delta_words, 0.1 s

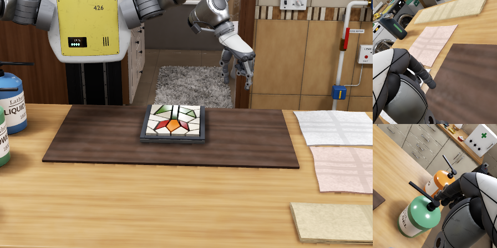R -524 411 1432, 0 100 0, 14 0 -99, 104, tips 9 -10 133, 25 112 135, 7 113 135, -11 113 131. L 157 578 1499, 0 100 0, -78 0 62, 38, tips 12 -13 134, 16 -88 135, 7 -47 80, -11 -43 71. Base. Camera 733, 1 43 90, 100 -1 0

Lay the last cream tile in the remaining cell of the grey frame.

R right 0 L right 16 up 5 away 2 cw 2 close 1t500500500i500500500m500500500r500500499 B500500500
